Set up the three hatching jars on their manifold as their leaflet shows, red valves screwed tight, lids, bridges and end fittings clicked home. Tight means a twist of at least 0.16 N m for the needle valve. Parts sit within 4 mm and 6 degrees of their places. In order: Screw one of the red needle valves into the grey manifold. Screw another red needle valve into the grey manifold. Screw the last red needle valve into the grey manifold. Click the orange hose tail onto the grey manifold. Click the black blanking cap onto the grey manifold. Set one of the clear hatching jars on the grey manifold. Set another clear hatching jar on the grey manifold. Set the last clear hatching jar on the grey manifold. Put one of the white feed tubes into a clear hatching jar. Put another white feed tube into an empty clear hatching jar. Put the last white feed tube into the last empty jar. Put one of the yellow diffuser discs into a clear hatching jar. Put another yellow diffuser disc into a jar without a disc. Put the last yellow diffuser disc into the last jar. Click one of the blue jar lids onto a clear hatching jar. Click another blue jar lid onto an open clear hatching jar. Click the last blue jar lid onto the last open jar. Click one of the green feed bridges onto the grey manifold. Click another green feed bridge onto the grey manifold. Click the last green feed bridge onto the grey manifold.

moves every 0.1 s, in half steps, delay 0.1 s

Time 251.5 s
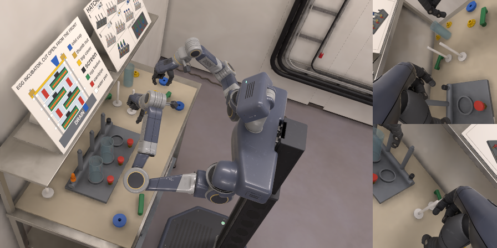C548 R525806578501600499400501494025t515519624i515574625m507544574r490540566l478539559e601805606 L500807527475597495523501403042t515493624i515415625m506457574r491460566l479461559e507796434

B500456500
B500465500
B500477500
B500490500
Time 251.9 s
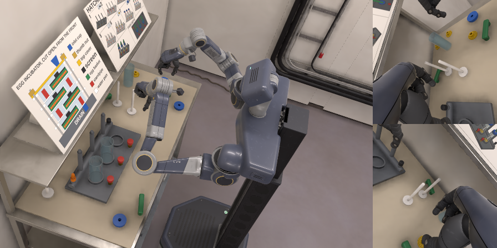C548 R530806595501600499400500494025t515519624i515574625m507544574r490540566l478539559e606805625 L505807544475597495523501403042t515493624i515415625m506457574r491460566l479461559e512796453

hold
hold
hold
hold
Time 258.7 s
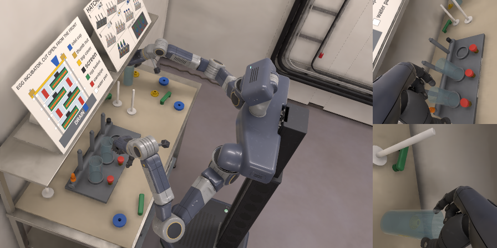C548 R483836632480586547407498464031t515514624i515577625m507544567r491540559l479539554e591814621 L492807467483598495543503410042t515493624i515414625m506457574r491460566l479461559e539812401

R514470456495492502500e507494505
R518468438492488506500
R521464423491484507500 L503498499
R523464413489482507500
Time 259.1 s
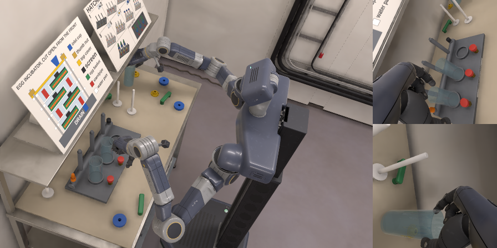C548 R485829622475587542409494458031t515514624i515577625m507544567r491540559l479539554e593812622 L492807467483598495543503410042t516493624i515414625m506457574r491460566l479461559e539812401

R520468409487484508500
R513474411486484510500e501512496
R499482419488488511500e492512493
R488488426488490511500e483510490
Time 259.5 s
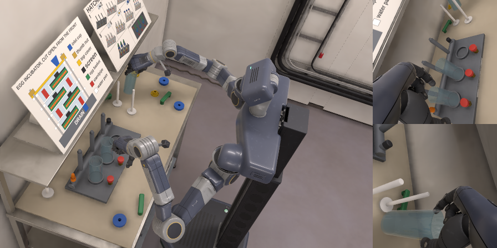C548 R489823603465589530416484448031t515514624i515577625m507544567r491540559l479539554e594815622 L493807467483598495543503410042t515493624i515414625m506457574r491460566l479461559e539812401

R475494427491492507500e469508485
R468498429496494505500e458502481
R473502427499492502500e456498480
R483504422503488499500e460494481
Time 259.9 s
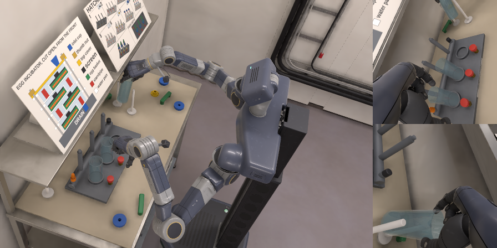C548 R483822587458588522420476445031t515514624i515577625m507544567r491540559l479539554e588817618 L492807467483598495543503410042t515493624i515414625m506457574r491460566l479461559e539812401

R497506412507484498500e462490482
R509506403508482496500
R514506401508478496500
R514508401506476496500
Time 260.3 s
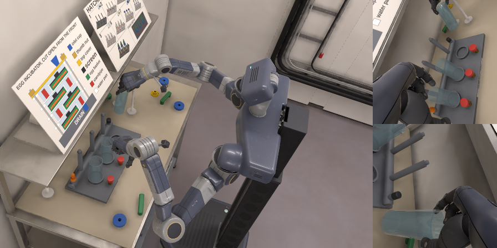C548 R482823568458588521426480435031t515514624i515577625m507544567r491540559l479539554e580815615 L492807467483598495543503410042t515493624i515414625m506457574r491460566l479461559e539812401

R508508401504476495500e455488471
R499506402503478497500e452486468
R494506411502480501500e457492466
R491506423500482500500
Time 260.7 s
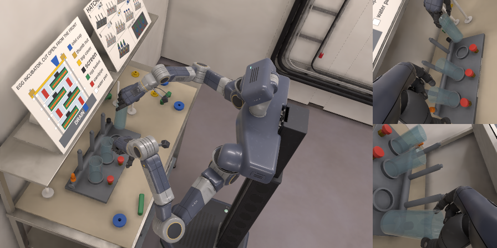C548 R483825546457589517438485423031t515514624i515577625m507544567r491540559l479538554e570813608 L492807467483598495543503410042t515493624i515414625m506457574r491460566l479461559e539812401

R493504442500486500500
R494502462499490502500
R499500480
hold
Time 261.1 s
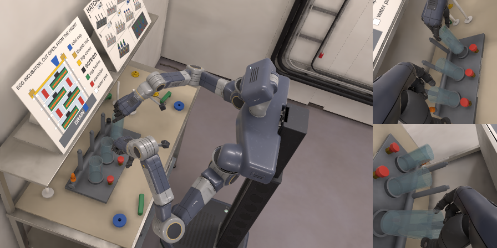C548 R480826532455588513447486416031t515514624i515577625m507544567r491540559l479538554e564812602 L492807467483598495543503410042t515493624i515414625m506457574r491460566l479461559e539812401

hold
hold
hold
hold
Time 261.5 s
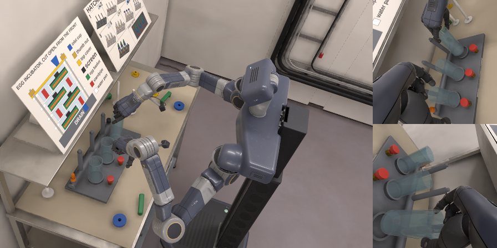C548 R480827531455588513448485416031t515514624i515577625m507544567r491540559l479538554e563812602 L492807467483598495543503410042t515493624i515414625m506457574r491460566l479461559e539812401

R503498503
hold
R503500503
hold
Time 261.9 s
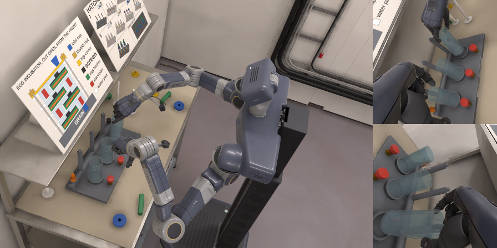C548 R480827532455588513447485416031t515514624i515577625m507544567r491540559l479538554e564812602 L492807467483598495543503410042t516493624i515414625m506457574r491460566l479461559e539812401

hold
R506508502501498498500
R508520503
R506522502501500498500
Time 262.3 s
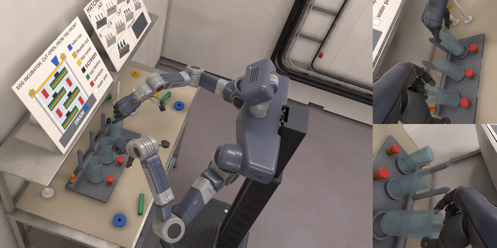C548 R481828532455589512448486416031t515514624i515577625m507544567r491540559l479538554e564813602 L492807467483598495543503410042t515493624i515414625m506457574r491460566l479461559e539812401

R504514501
R502510501
R504508501
R503504503
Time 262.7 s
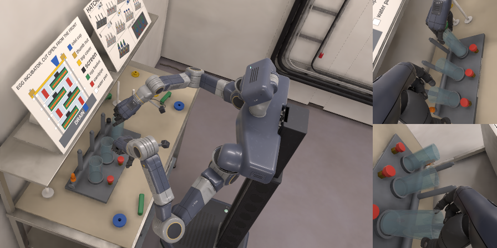C548 R481832532456589513448486416031t515514624i515577625m507544567r491540559l479539554e565815602 L492807467483598495543503410042t515493624i515414625m506457574r491460566l479461559e539812401

R502502505
R502502505502500501500
R503502503504500499500
R503502497507500498500
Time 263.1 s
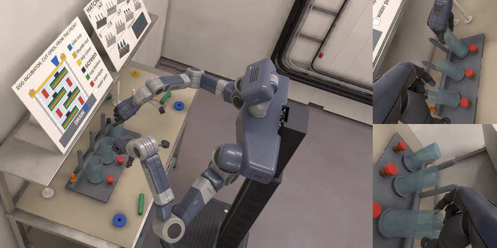C548 R481833533456589513448487416031t515514624i515577625m507544567r491540559l479538554e565816602 L492807467483598495543503410042t515493624i515414625m506457574r491460566l479461559e539812401

R501504490509500499500
R501504485511500500500
R501506485513500498500e483480490
R503506486511500498500
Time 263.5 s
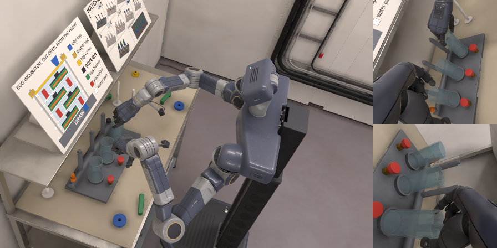C548 R481834531457588519448493415031t516514624i515577625m507544567r491540559l479538554e563814600 L492807467483598495543503410042t515493624i515414625m506457574r491460566l479461559e539812401

R501504490509500499500
R502502494
R503500499502500501500
hold
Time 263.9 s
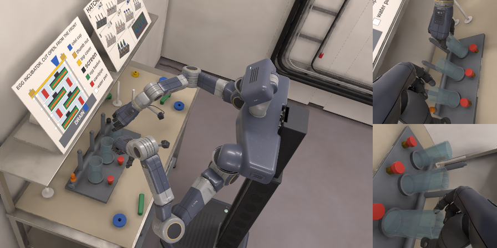C548 R481835529458587525448499415031t515514624i515577625m507544567r491540559l479538554e560811598 L492807467483598495543503410042t515493624i515414625m506457574r491460566l479461559e539812401

hold
Rt501521496i502480496l500499500
Rt500507499i501493499l500499500
Rt500499500i500501500l500501500
Rt500498500i500502500l500501500
Rt500497500i500503500
Rt500496500i500504500
Rt500495500i500506500m500500503r500500502l500500502
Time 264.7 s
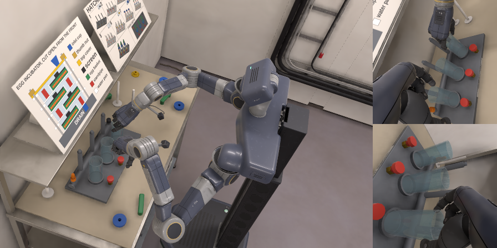C548 R481835529458587525448499415035t515511624i515580625m507544567r491540559l479539554e560811598 L492807467483598495543503410042t516493624i515414625m506457574r491460566l479461559e539812401

Rt500497500m500500505l500500503
Rm500500506r499501504l500500503
Rr499500504l500501503
Rm499500503r500500504l500500502
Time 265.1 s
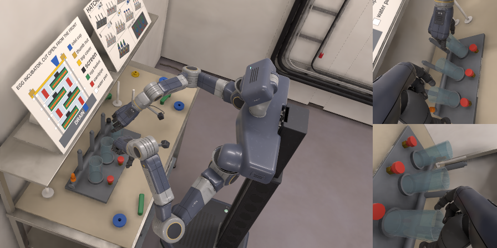C548 R481835529458587525448499415042t515507624i515586625m507544571r490540561l479539557e560811598 L492807467483598495543503410042t515493624i515414625m506457574r491460566l479461559e539812401

Rt500501500r500500502l500500502
R504496499m500500501r500500502
R515484493
R524472485
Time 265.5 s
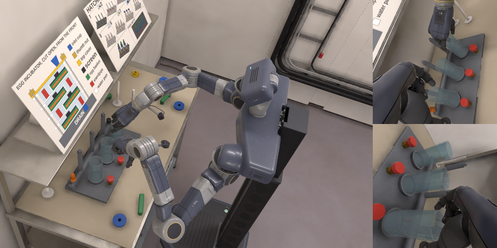C548 R481835528458587525448499415042t515508624i515586625m506544574r490540566l478539559e560811598 L492807467483598495543503410042t515493624i515414625m506457574r491460566l479461559e539812401

R526462488
R524458498500502500500
R520464520499506502500
R517470542497510501500
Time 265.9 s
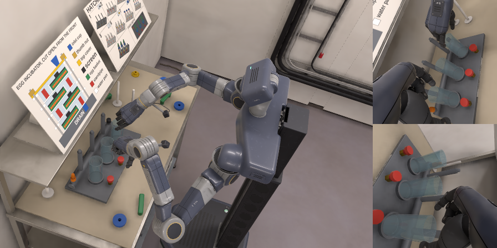C548 R486827527457587525447499415042t515508624i515586625m506544574r490540566l478539559e559808598 L492807467483598495543503410042t515493624i515414625m506457574r491460566l479461559e539812401

R516476569498514499500e529490538
R516482591500518500500e541494546
R516490603499522502500e549504547
R517496606499522502500e554510545
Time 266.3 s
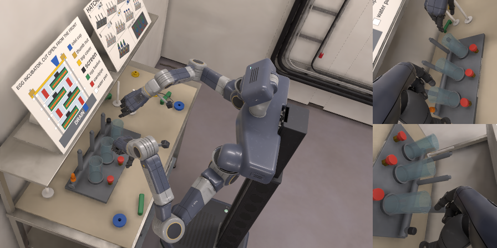C548 R489822543460587529437497422042t515508624i515586625m506544574r490540566l478539559e565806606 L492807467483598495543503410042t515493624i515414625m506457574r491460566l479461559e539812401

R517502608500522500500e555510541
R517504606500522500500
R518504600500520500500
R515504588500518500500
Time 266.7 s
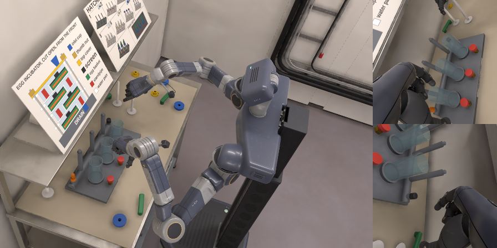C548 R492823566465587535425496434042t515508624i515586625m506544574r490540566l478539559e578809616 L492807467483598495543503410042t515493624i515414625m506457574r491460566l479461559e539812401

R513504566500514500500
R509502546502510501500
R506500524502506501500e511496506
Re503494503
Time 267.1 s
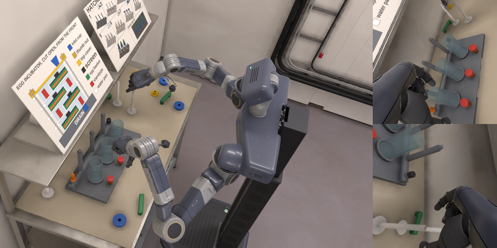C548 R494824580468587538419496441042t515508624i515586625m506544574r490540566l478539559e586812619 L492807467483598495543503410042t516493624i515414625m506457574r491460566l479461559e539812401

hold
hold
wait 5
Rt499508500i500491500
Rt499512500i500488500
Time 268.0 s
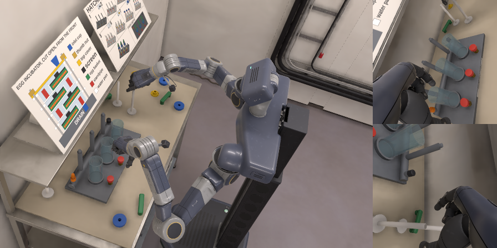C548 R495824580468587539419497441041t515508624i515586625m506544574r490540566l478539559e587811620 L492807467483598495543503410042t515493624i515414625m506457574r491460566l479461559e539812401

Rt500511500i500488500
Rt500509500i500490500
Rt500507500i500495500
Rt500502500i500496500
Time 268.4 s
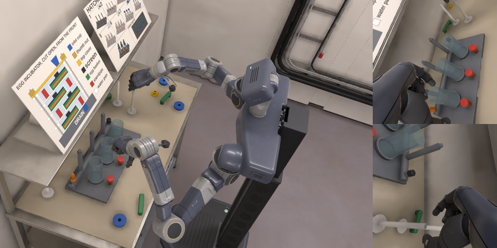C548 R495824580468587539419497441021t515521624i515571625m507544574r490540566l478539559e587811620 L492807467483598495543503410042t515493624i515414625m506457574r491460566l479461559e539812401

Rt500503500
Rt501504499i501493499m500500499r500500499
Rt500502500i500499500m499500500r500500501
Rt501507499i501492499m500500499r500500499l501500499
Rt500499500i500502500m500500501r500500501l501500500
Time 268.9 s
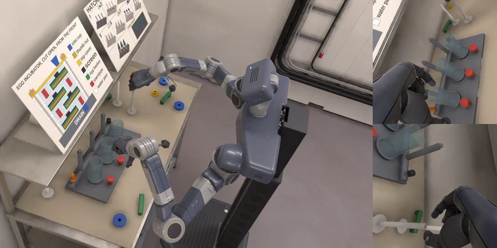C548 R495824580468587539419497441014t515526624i515566625m506543574r490540566l478539559e587811620 L492807467483598495543503410042t515493624i515414625m506457574r491460566l479461559e539812401

hold
hold
hold
hold
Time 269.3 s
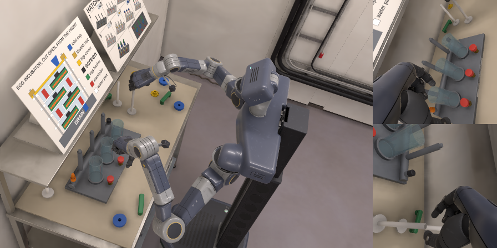C548 R495824580468587539419497441015t515525624i516568625m506543575r490540567l479539559e587811620 L492807467483598495543503410042t516493624i515414625m506457574r491460566l479461559e539812401

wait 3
R500510500
R496528505
R495538509
R497538509
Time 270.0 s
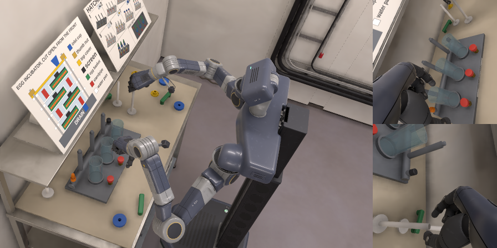C548 R494828580468587539419497441015t515525624i516568625m506543575r490540567l479539559e587813620 L492807467483598495543503410042t515493624i515414625m506457574r491460566l479461559e539812401

R498526506
hold
hold
hold
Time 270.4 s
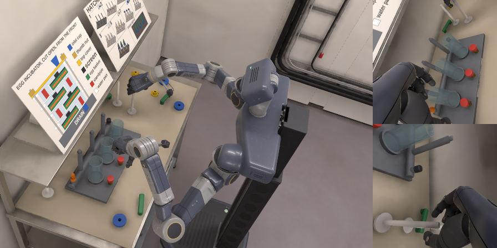C548 R493832582468587539419497441015t515525624i516568625m506543575r490540567l479539559e589816619 L492807467483598495543503410042t515493624i515414625m506457574r491460566l479461559e539812401

Rt500504500i499497500
hold
Ri500497500
Rt500503500i500496500
Rt500503500
Ri500496500
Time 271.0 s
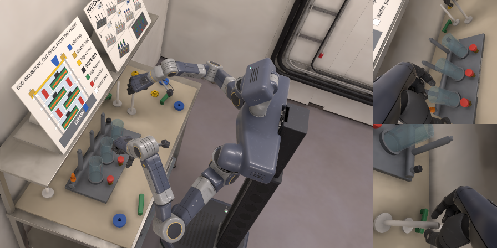C548 R493832581468587539419497441010t515529624i515564625m506543575r490540567l479539559e589816619 L492807467483598495543503410042t515493624i515414625m506457574r491460566l479461559e539812401

Rt500503500i501496500
Rt500503500i501496500
Ri501496500
Rt500503500i500496500
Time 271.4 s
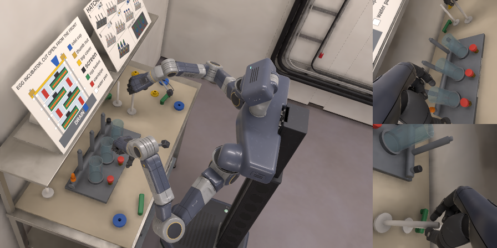C548 R493832581468587539419497441004t515532624i516560625m506543575r490540567l479539559e589816619 L492807467483598495543503410042t515493624i515414625m506457574r491460566l479461559e539812401

Rt500503500i500496500
Rt500501500i500499500r500500499
Rt501505498i501495498m500500498r500500498l500500499
Rt501510497i502491496m500500497r500500497l500500497
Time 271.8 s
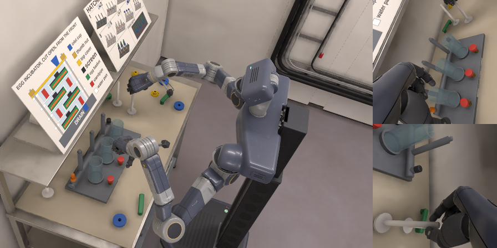C548 R493832581468587539419496441002t515533624i516557626m506543575r490540566l479539559e589816619 L492807467483598495543503410042t515493624i515414625m506457574r491460566l479461559e539812401

Rm500500497r500500497l501500497
Rt500510497i501490497m500500497r500500497
Rt501510497m500500497r500500497l501501497
Rm500500497r500500497
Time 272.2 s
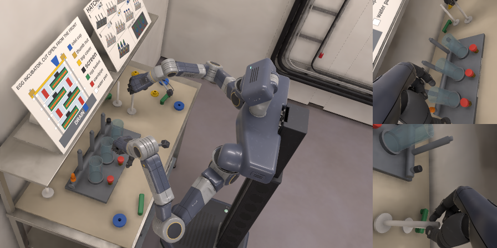C548 R493832581468587539419497441000t515535624i516556625m506544571r490540563l479539556e589816619 L492807467483598495543503410042t516493624i515414625m506457574r491460566l479461559e539812401

Rt502511497i502490496m500500497r500500497l500500498
Rt501511497l501498500
hold
hold
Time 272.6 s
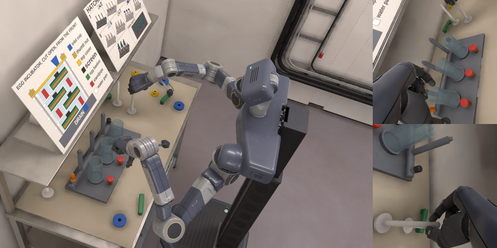C548 R493832581468587539419496441000t515535624i517556625m507544567r490540560l479539554e589816619 L492807467483598495543503410042t516493624i515414625m506457574r491460566l479461559e539812401

hold
hold
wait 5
R502478501
R501458498500498500500
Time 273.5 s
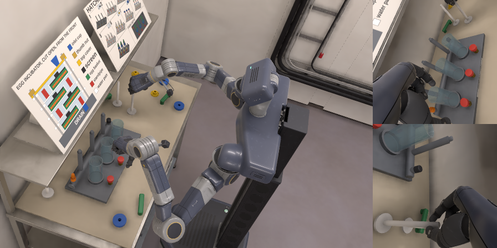C548 R493832581468587539419497441000t515535624i517556625m507544567r490540560l480538554e589816619 L492807467483598495543503410042t515493624i515414625m506457574r491460566l479461559e539812401

R499452485499494502500
R498450470497488503500e479470499
R496440452496480505500e473466497
R494430439496474505500
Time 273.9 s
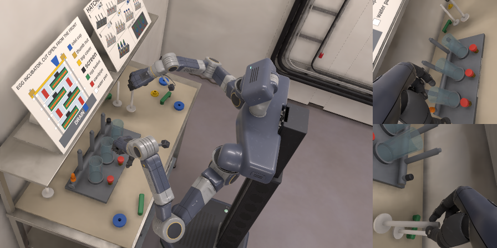C548 R492821577464587535423495436000t515535624i517556625m507544567r490540560l480538554e585811619 L492807467483598495543503410042t515493624i515414625m506457574r491460566l479461559e539812401

R495424430494470506500
R496424428494470506500
R492424427495470507500
R488424428495470509500e454464473
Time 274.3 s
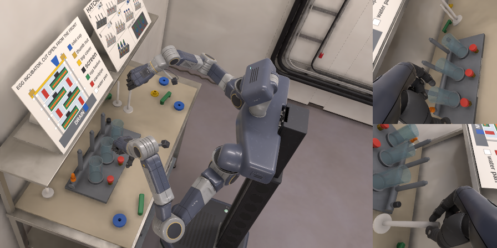C548 R490805561454586523440489421000t515535624i517556625m507544567r490540560l480538554e577804616 L492807467483598495543503410042t515493624i515414625m506457574r491460566l479461559e539812401

R484434426493470508500e456472469
R482446426493470508500e455478465
R482466419495468507500
R480480412495468509500
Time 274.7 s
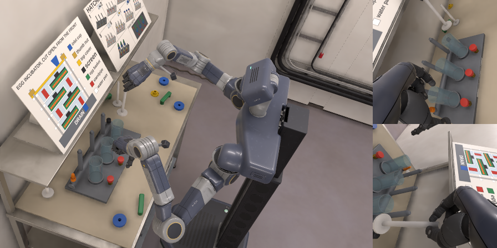C548 R486792544446584508460483410000t515535624i517556625m507544567r490540560l480538554e567797610 L492807467483598495543503410042t515493624i515414625m506457574r491460566l479461559e539812401

R476490407493468508500
R475498404493466508500e456510444
R477500409493468508500e462508446
R482502419495474509500
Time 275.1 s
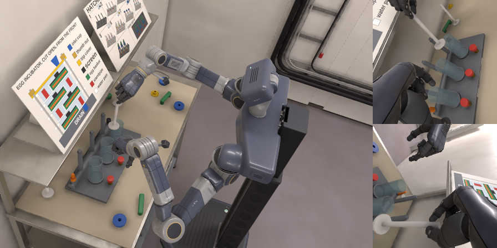C548 R480791523442581490485477404000t515535624i517556625m507544567r490540560l480538554e557798598 L492807467483598495543503410042t516493624i515414625m506457574r491460566l479461559e539812401

R486500438495480507500
R491498459496486505500
R498498482
R501500496
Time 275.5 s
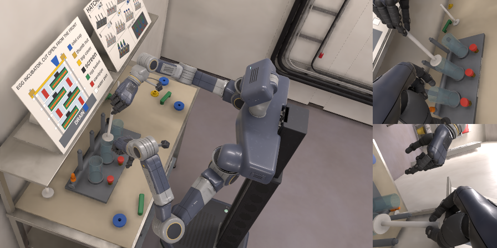C548 R476791510441578480499474403000t515535624i517556625m507544567r490540560l480538554e552799589 L492807467483598495543503410042t515493624i515414625m506457574r491460566l479461559e539812401

hold
R504498501500498500500
hold
R504498501
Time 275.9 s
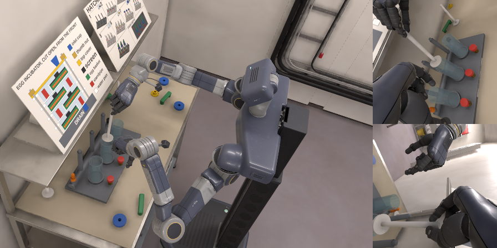C548 R476791510441578479499474403000t515535624i517556625m507544567r490540560l480538554e551799588 L492807467483598495543503410042t515493624i515414625m506457574r491460566l479461559e539812401

hold
hold
R503498503
R504498506
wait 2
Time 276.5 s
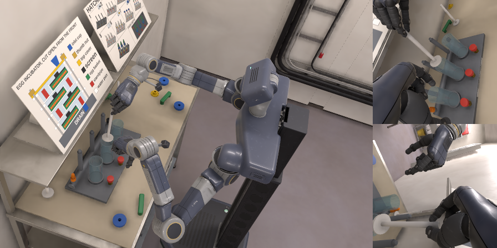C548 R476791510441578479499474403000t515535624i517556625m507544567r490540560l480538554e551799588 L492807467483598495543503410042t515493624i515414625m506457574r491460566l479461559e539812401

hold
R504512501497502503500
R504522499494502504500
R506522502494500504500
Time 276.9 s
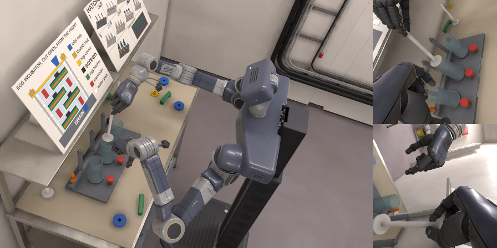C548 R477792510440577479499473404000t515535624i517556625m507544567r490540560l480538554e552801589 L492807467483598495543503410042t515493624i515414625m506457574r491460566l479461559e539812401

R503516503
R503510503
R504506501
R506506502
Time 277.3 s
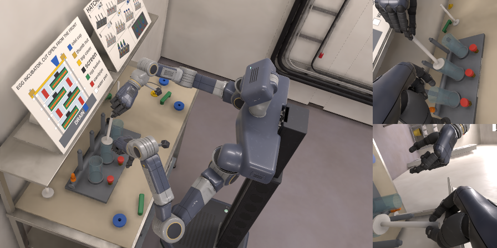C548 R477796510439576477500471404000t515535624i517556625m507544567r490540560l480538554e553805590 L492807467483598495543503410042t515493624i515414625m506457574r491460566l479461559e539812401

R507508505
R506510506
R504510506e504504506
R503510503e504502506
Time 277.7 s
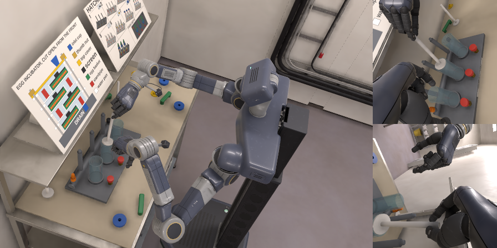C548 R477798511439576477500471404000t515535624i517556625m507544567r490540560l480538554e554807590 L492807467483598495543503410042t515493624i515414625m506457574r491460566l479461559e539812401

R503510503
hold
hold
hold
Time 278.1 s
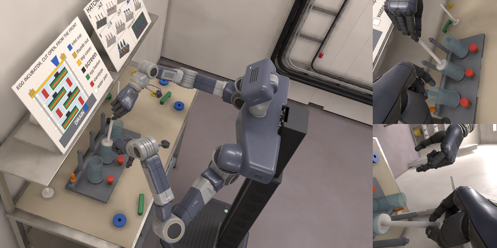C548 R477800511439576477499471404000t515535624i517556625m507544567r490540560l480538554e555808591 L492807467483598495543503410042t515493624i515414625m506457574r491460566l479461559e539812401

hold
R503510499
R503524499503500499500
R503536499
R503540499
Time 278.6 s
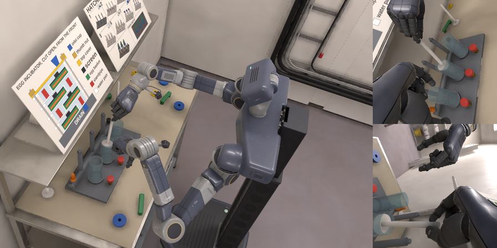C548 R477803511439576477499471404000t515535624i517556625m507544567r490540560l480538554e555809591 L492807467483598495543503410042t515493624i515414625m506457574r491460566l479461559e539812401

R497542490507502498500
R492542482515500493500
R490544473519500490500
R489546471520500490500
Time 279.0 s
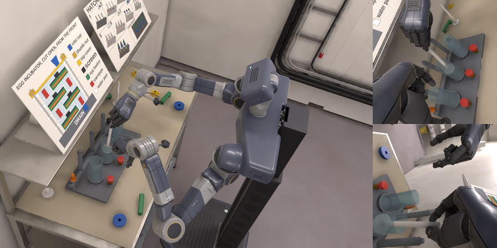C548 R476812509441579482499477403000t515535624i517556625m507544567r490540560l480538554e554811589 L492807467483598495543503410042t515493624i515414625m506457574r491460566l479461559e539812401

R490546475518500492500e480480472
R493540483513500494500
R497530490508500496500
R500522494505500498500
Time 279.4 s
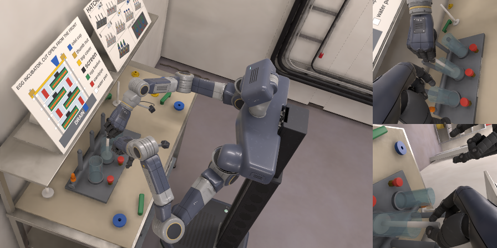C548 R473823503447584493497490401000t515535624i517556625m507544567r490540560l480538554e550808583 L492807466483598495543503410042t515493624i515414625m506457574r491460566l479461559e539812401

R501514498
R503508499503500499500
hold
hold
